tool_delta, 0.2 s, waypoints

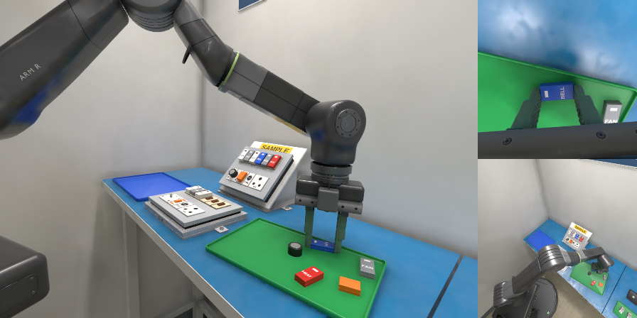R 167 229 428, 0 100 0, 94 0 -34, 41. Camera 248, 1 17 98, 100 -4 0

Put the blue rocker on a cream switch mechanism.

R501493465500500501460
